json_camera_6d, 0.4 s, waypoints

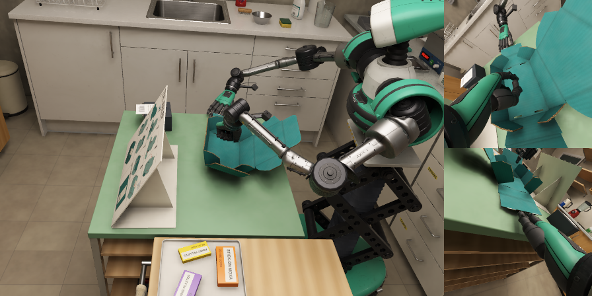R 8 -129 1705, -19 91 37, -38 28 -88, 29, tips 55 104 74, 27 143 97, 4 153 102, -18 145 97, -40 123 85. L 33 -1 1303, -7 85 52, 13 52 -84, 0, tips 33 -78 94, 29 -110 121, 5 -41 64, -10 -37 59, -22 -37 54. Base. Camera 1683, 9 -80 -60
{"right": {"position": [0.008, -0.129, 1.705], "rotation": [0.905, 0.311, -0.289, -0.379, 0.281, -0.882], "gripper": 0.029, "thumb": [0.055, 0.104, 0.074], "index": [0.027, 0.143, 0.097], "middle": [0.004, 0.153, 0.102], "ring": [-0.018, 0.145, 0.097], "little": [-0.040, 0.123, 0.085]}, "left": {"position": [0.033, -0.001, 1.303], "rotation": [0.989, -0.012, 0.149, 0.133, 0.521, -0.843], "gripper": 0.000, "thumb": [0.033, -0.078, 0.094], "index": [0.029, -0.110, 0.121], "middle": [0.005, -0.041, 0.064], "ring": [-0.010, -0.037, 0.059], "little": [-0.022, -0.037, 0.054]}, "base": [0.000, 0.000, 0.000]}

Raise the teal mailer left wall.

{"right": {"position": [0.008, -0.129, 1.705], "rotation": [0.905, 0.311, -0.290, -0.378, 0.280, -0.882], "gripper": 0.029, "thumb": [0.055, 0.104, 0.074], "index": [0.027, 0.143, 0.097], "middle": [0.004, 0.153, 0.102], "ring": [-0.018, 0.145, 0.097], "little": [-0.040, 0.122, 0.085]}, "left": {"position": [-0.001, 0.045, 1.347], "rotation": [0.988, -0.003, 0.157, 0.135, 0.522, -0.842], "gripper": 0.000, "thumb": [0.033, -0.078, 0.094], "index": [0.029, -0.110, 0.121], "middle": [0.005, -0.041, 0.064], "ring": [-0.010, -0.038, 0.060], "little": [-0.022, -0.037, 0.054]}, "base": [0.000, 0.000, 0.000]}
